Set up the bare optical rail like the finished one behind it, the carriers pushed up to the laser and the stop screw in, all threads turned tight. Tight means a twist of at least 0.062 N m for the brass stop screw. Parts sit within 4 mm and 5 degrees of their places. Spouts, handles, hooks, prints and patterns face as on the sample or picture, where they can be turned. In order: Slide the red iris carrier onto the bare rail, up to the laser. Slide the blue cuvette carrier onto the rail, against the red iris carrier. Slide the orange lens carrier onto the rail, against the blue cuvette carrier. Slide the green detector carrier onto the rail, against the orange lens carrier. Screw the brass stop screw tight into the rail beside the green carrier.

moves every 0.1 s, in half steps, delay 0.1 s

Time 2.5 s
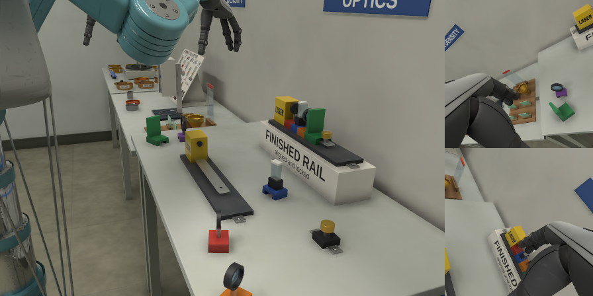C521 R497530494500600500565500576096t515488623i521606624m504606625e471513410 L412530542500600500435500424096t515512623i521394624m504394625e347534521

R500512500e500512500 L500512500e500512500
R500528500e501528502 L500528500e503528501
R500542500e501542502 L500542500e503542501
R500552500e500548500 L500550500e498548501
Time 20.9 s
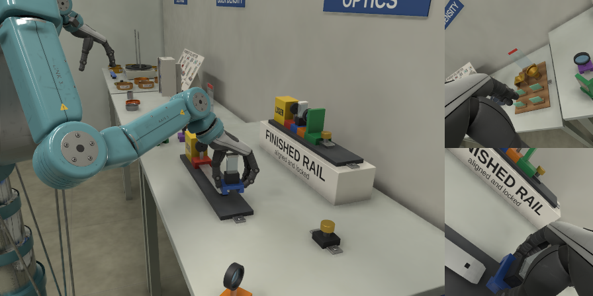C521 R506604455500600500596500529046t516512625i521572626m505572625e439560389 L396554573500600500435500424096t515512623i521394624m504394625e348563528

R500520500
hold
hold
R500500500
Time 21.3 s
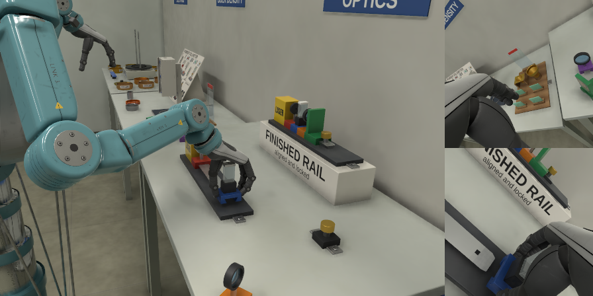C521 R505608454500600500594500534046t515512624i521572626m505572625e438560388 L396554573500600500435500424096t515512623i521394624m504394625e348563528

R500502500
R500508504497500499500
R501514511495498498500
R498512519
R492506526497500499500
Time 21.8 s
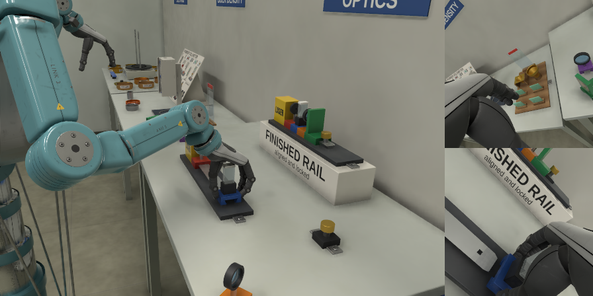C521 R505610455501600498594500534046t515512624i521572626m505572625e438560389 L396554573500600500435500424096t515512623i521394624m504394625e348563528

R490502529
R489500532
R486498544
R479500559
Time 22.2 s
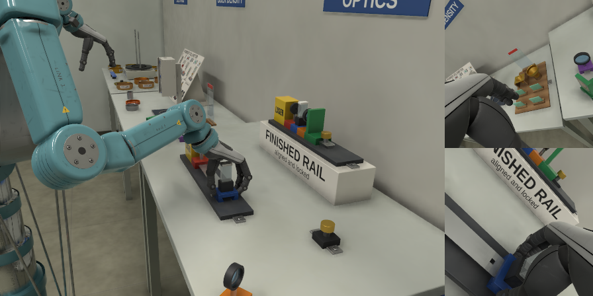C521 R504610461501600497594500534046t515512624i521572626m505572625e438563394 L396554573500600500435500424096t515512623i521394624m504394625e348563528

R475500572
R472500580
R472500585
R472500585e503512567
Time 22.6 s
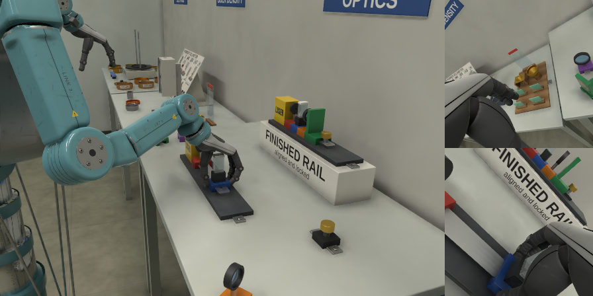C521 R498610475501600497594500534046t515512624i521572626m505573625e437567406 L396554573500600500435500424096t515512623i521394624m504394625e348563528

R473500582
R475500577
R478500561
R485500543
